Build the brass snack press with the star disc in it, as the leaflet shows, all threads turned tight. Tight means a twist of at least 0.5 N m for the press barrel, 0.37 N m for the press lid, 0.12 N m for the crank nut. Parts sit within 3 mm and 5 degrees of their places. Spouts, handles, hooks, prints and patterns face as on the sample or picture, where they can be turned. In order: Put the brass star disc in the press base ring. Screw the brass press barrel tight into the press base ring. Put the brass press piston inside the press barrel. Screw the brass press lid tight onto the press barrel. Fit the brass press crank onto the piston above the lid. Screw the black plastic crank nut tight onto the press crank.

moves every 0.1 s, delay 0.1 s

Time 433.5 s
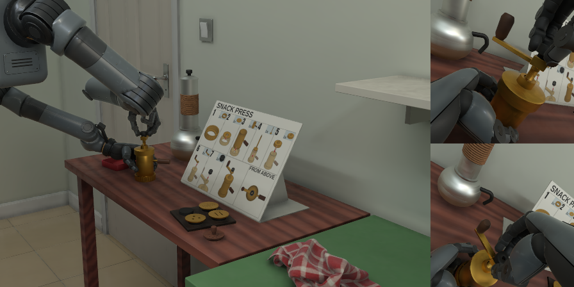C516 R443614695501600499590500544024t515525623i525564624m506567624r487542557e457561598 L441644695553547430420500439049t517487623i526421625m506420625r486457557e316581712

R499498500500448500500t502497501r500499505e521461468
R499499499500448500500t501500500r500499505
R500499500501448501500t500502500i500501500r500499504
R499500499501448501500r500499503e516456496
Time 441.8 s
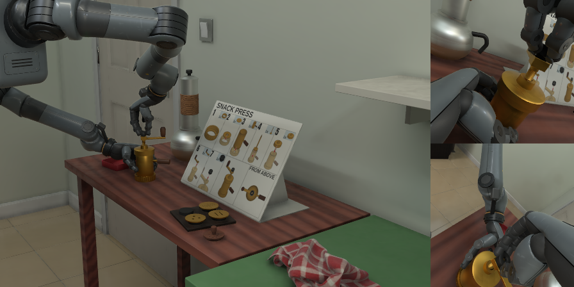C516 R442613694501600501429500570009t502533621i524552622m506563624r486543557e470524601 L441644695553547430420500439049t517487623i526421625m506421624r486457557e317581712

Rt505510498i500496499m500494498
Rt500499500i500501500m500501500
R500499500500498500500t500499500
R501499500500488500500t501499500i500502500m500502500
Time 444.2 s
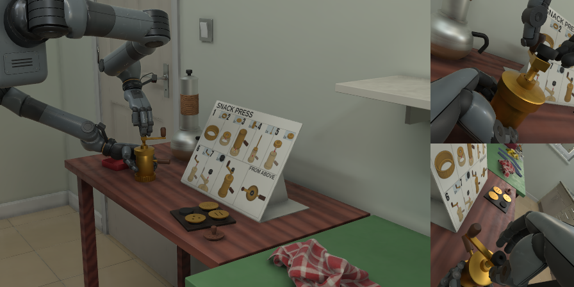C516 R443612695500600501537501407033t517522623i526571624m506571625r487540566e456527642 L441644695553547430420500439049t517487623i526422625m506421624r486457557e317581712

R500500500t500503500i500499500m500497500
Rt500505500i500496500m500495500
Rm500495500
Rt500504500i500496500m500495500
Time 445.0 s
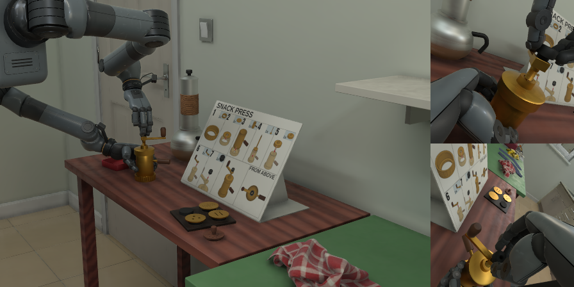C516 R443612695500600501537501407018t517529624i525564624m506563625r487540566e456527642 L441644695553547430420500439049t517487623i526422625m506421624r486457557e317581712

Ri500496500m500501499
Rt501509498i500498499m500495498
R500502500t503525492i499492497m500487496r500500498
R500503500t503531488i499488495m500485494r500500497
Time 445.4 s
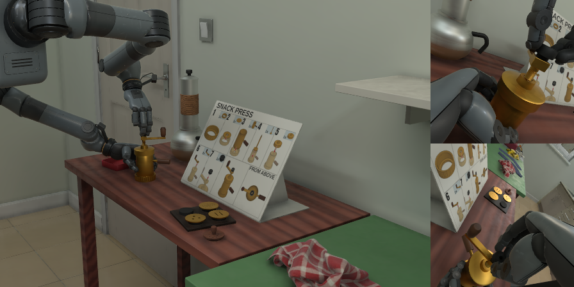C516 R443612695500600501537501407016t517529623i525563624m506561624r487540566e456527642 L441644695553547430420500439049t517487623i526422625m506421624r486457557e317581712

R500505500i499487495r500500497
R500507500500502500500t504532486i499486494m500484492r500500497
R500507499500510500500t505535484i499484494m500482491r500500497
R500508499500519500500t506538481i499482493m500480490r500500497
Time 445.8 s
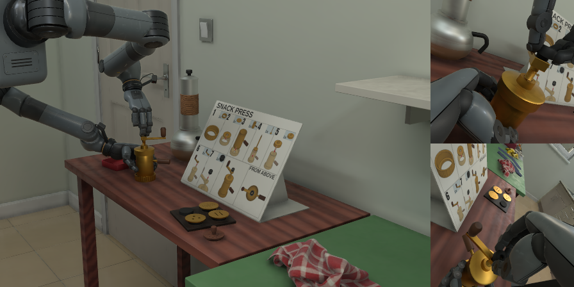C516 R443613695501600501534501406013t516532623i525562623m506560624r487540562e456528643 L441644695554547430420500439049t517487623i526421625m506421624r486457557e317581712

R500508499499529501500r500500497
R500509499500537501500e499511499
R500509499500540500500m500480490r500501498e501509496
R499509499500541501500e504508491
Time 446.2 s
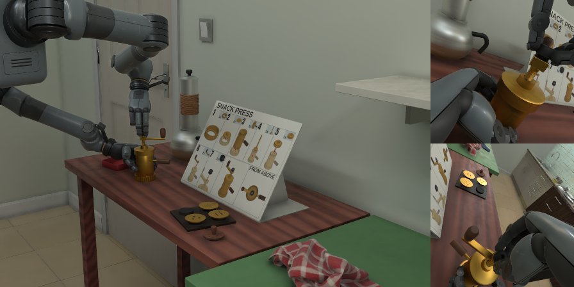C516 R443613695501600501484501401013t513532623i525561623m506562624r487540559e456531641 L441644694553547430420500439049t517487623i526421625m506421624r486457557e317581712

R499509499500541501500
R499509499500540501500t509538481r500501499
R499509500500534500500
R499509500500527500500
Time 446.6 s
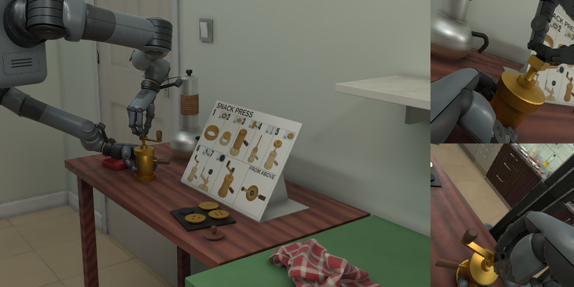C516 R443613695500600501438501421012t513532623i525561623m506562624r487542557e459532637 L440644694553547430420500440049t517487623i526421625m506421624r486457557e317581712

R499509500500520500500
R499509500500515501500e503503494
hold
R499509501500503500500
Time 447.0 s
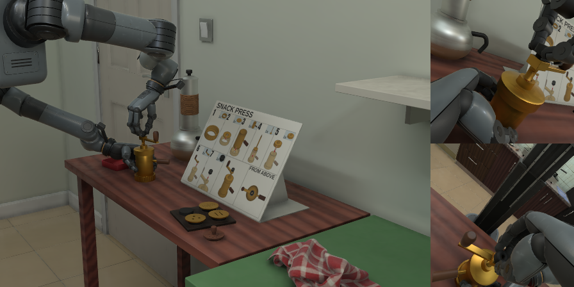C516 R443613694500600501420500439012t511532622i525561623m506562624r487542557e461533632 L440644694553547429420500440049t516487623i526421625m506420624r486457557e317581713

hold
hold
hold
R500507500
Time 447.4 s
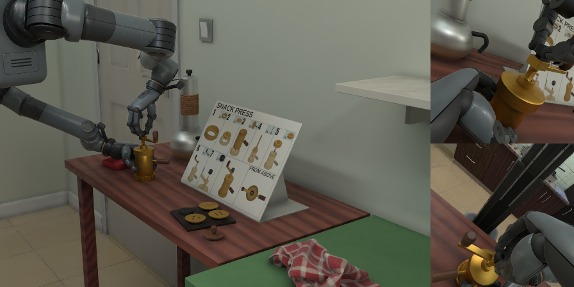C516 R443613695500600501420501440012t511532622i525561623m506562624r487542557e461532632 L440644694553547429420500440049t516487623i526422625m506420624r486457557e317580713

R500504500
R500502501
R500500501
hold
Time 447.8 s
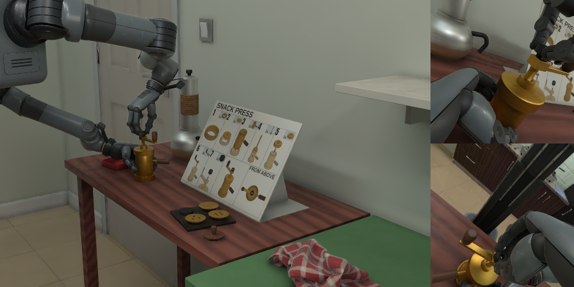C516 R443612695500600501420500440013t513532623i525561623m506562624r487542557e462532632 L440644694553547429420500440049t516487623i526422625m506421624r486457557e317580713

hold
R500501500500510500500
R500501499500522500500t507537481r500501499 L501500500
R500501498500532500500e511497475
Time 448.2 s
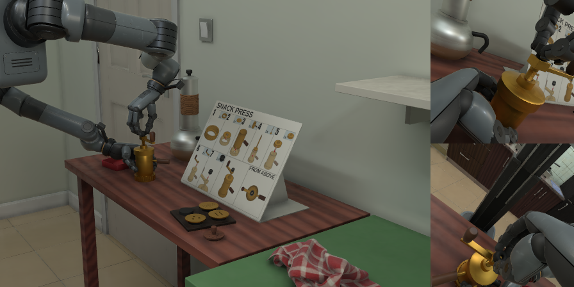C516 R443612695500600500412501453013t514532623i525561624m506562624r487542557e463533628 L440644695553547430420500440049t517487623i526422625m506421624r486457557e317581712

R499501498500539500500
R498501499500543500500
R498501499500544500500e511492462 Lt507457487i499521495m499522493
R498501500500543500500 Le500500500
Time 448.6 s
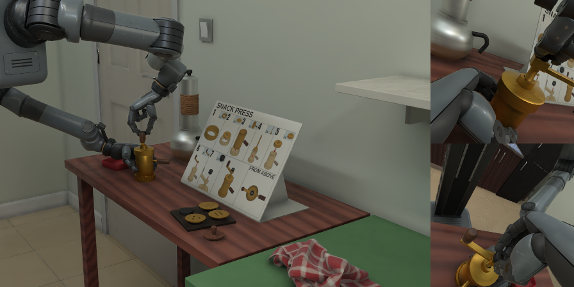C516 R443612694501600500401501512013t513532623i525561624m506562624r486543556e468530614 L440644695553547430420500440049t517487623i526422625m506421624r486457557e316581712

R498501500500543500500
R498501500501543500500
R498501499501543500500
R498501500501539500500
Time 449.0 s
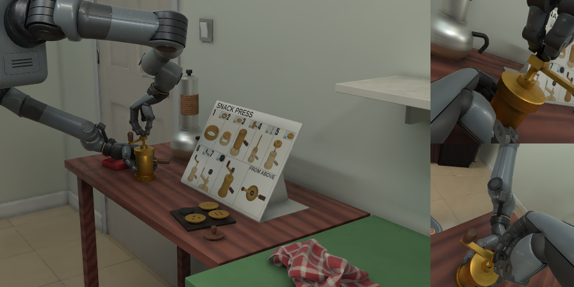C516 R443612694501600500422501563013t513532623i525561624m506562624r486543556e470526604 L441644695553547430420500440049t517487623i526422625m506421624r486457557e317581712

R498501501500534500500e499503480
R497501501500532501500e496522475
R497501501501535500500e491539471
R498501500501536499500
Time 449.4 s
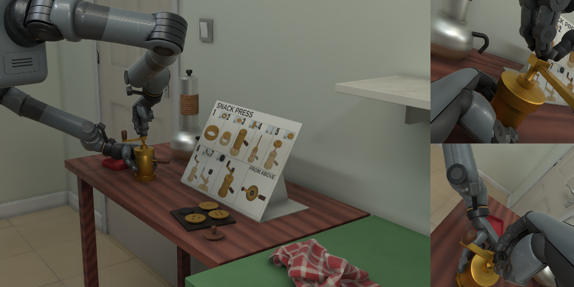C516 R442613695500600499463501593013t512532622i525560623m506562624r486543556e470527594 L441644695554547430420500439049t518487623i526422625m506421624r486457557e317581713

R499501501501533500500
R499501502501527500500
R499501502500520499500t508537481
R499500501500515499500
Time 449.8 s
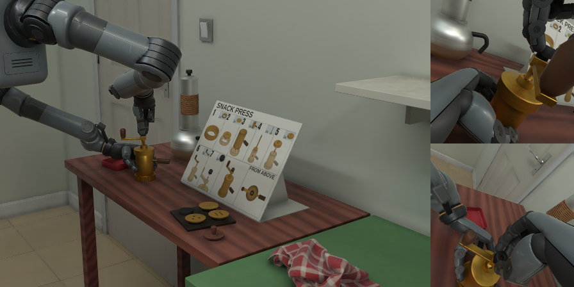C516 R442613695501600500509500600012t512532622i525560623m506562624r486543556e465544586 L441644695553547430420500440049t518487623i526422625m506421624r486457557e317581713

R499501500500508500500
R499501500500503500500
hold
hold
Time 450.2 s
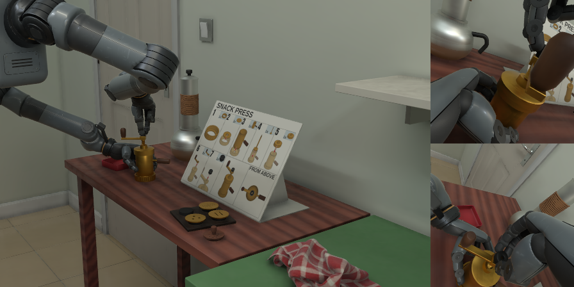C516 R442613695501600500517500599012t511532622i525560623m506562624r486543556e464546586 L441644695553547430420500439049t518487623i526422625m506421624r486457557e317581712

Lt504466492i499516497m499517495
Lt501488499i500505500m500506499
R500500500 Lt500501500i500499500m500499500
Lt500501500i500499500m500499500
Lt501501500i500498500m500498500
Lt501501500i500498500m500498500
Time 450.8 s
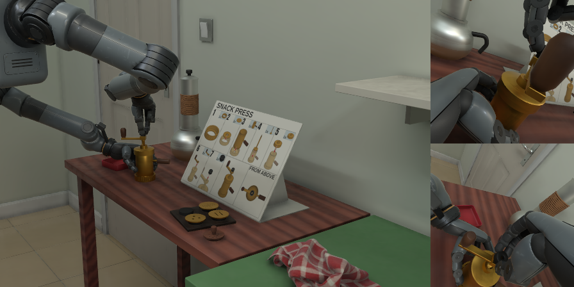C516 R442613695501600500517500599012t511532622i525560623m506562624r486543556e464546586 L441644695553547430420500439055t517491623i527420625m506419624r486457557e317581712

Lt501505500i500495500m500494500r500501501
Lt500509500i501490500m500490500r500501505
Lt499511500i501486500m500486500r500501505
Lt499507500i501490500m500491500r500501505
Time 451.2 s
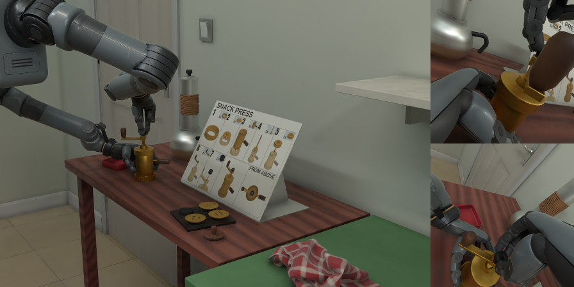C516 R442613694501600500517500599012t511532622i525560623m506562624r486543556e464546586 L441644694553547430420500439070t517497623i527412625m506411624r487458560e317581712

Li500496500m500497500r500501505
Lr500501504
Lt500499500r500501503
hold
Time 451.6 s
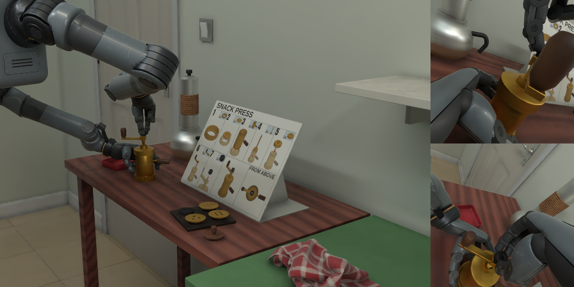C516 R442613694501600500517500599012t511532622i525560623m506562624r486543556e464546586 L441644694553547430420500439081t517502623i528405625m506405625r487460566e317581712

L499500501
L496498505
L491495511
Rt510537482 L483490521
L477485528
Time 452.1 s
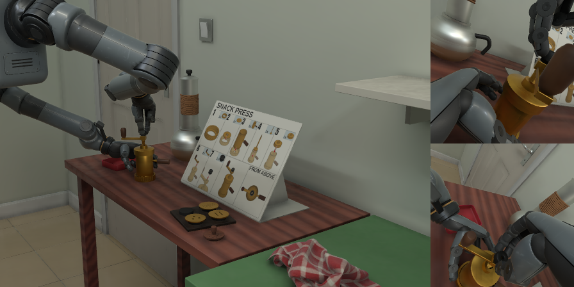C516 R442613694501600500517500599012t511532622i525560623m506562624r486543556e464546586 L438643698553547430420500439080t517501623i528405625m506405625r487460567e315579715

L471479531497500497500
L468473527493500495500
L470468516489500492500
L476469501486501490500
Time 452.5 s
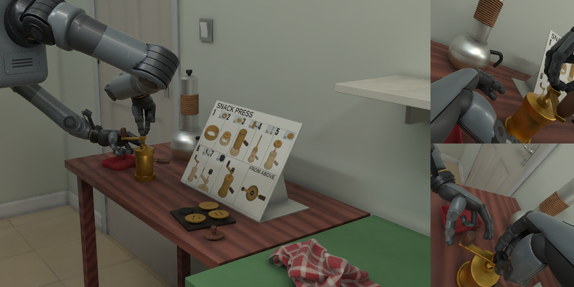C516 R442613695501600500517500599012t511532622i525560623m506562624r486543556e464546586 L426633710556540428421500439080t517501623i528405625m506405625r487460567e312561733

L486480496490501493500
L495492498496501497500
hold
L501500500
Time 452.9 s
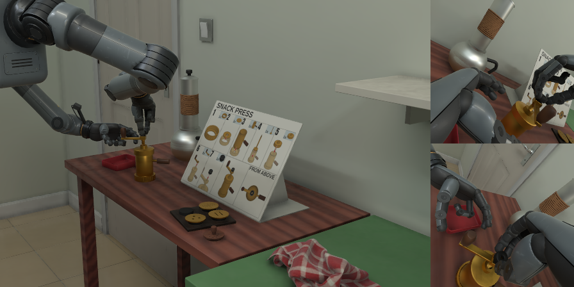C516 R442613695501600500517500599012t511532622i525560623m506562624r486543556e464546586 L421625709558527423421500439080t517501623i528405625m506405625r487460567e309554737

hold
hold
L494488495494500495500t500493500i500504500m500506500
L489478491488500491500t500487500i499510500m500511500
L490483493491500493500t500487500i499511500m500512500
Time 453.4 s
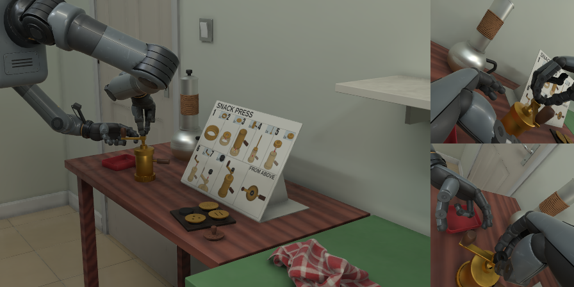C516 R442613695501600500517500599012t511532622i525560623m506562624r486543556e464546586 L420623708559523423420500439077t517500623i528406625m506407625r487460567e308554737

Lt500488500i499510500m500512500
Lt500489500i499510500m500512500
L501500500t500491500i499511500m500505500
Lt500498500i500505500m500505500
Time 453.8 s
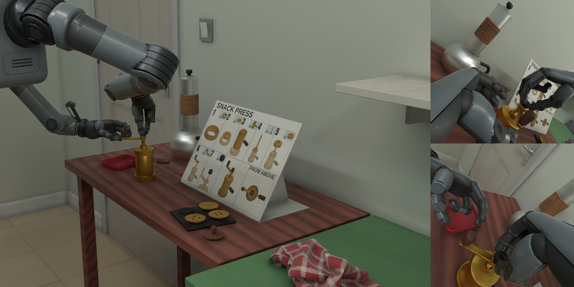C516 R442613695501600500517500599012t511532622i525560623m506562624r486543556e464546586 L418619707560513421421500439046t517484623i527420625m506423625r487460567e307553737

Lt500498500i500504499
Li500503500
Lt501490499i499507499m500505499r500500498
Lt500499500i500501500m500501500r500500501
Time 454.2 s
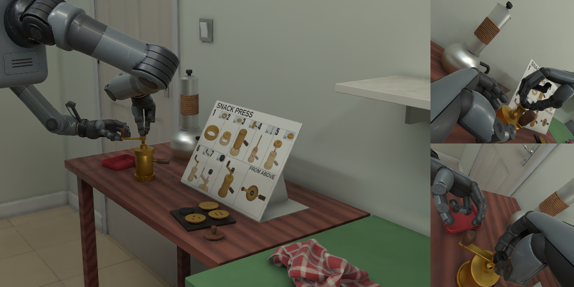C516 R442613694501600500517500599012t511532622i525560623m506562624r486543556e464546586 L418619706560513421420500439036t517480623i526427625m506427625r487460567e307554737

L500499499499500500500m500499500r500500501
L500493492496500497500r500500501
L501487485493500495500
L505489481494500496500i500499500
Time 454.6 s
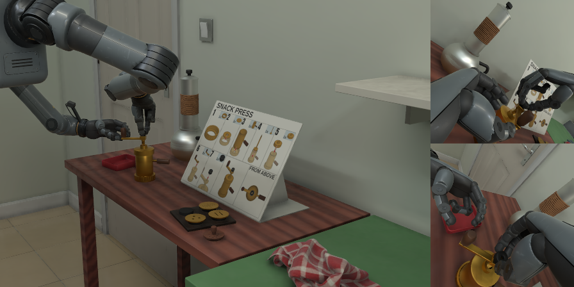C516 R442613695501600500517500599012t511532622i525560623m506562624r486543556e464546586 L418617705560510421420500439033t517478623i526429625m506428624r487460567e307554737

L509495481497500498500
L510499484
L509500489e507505498
L504500494
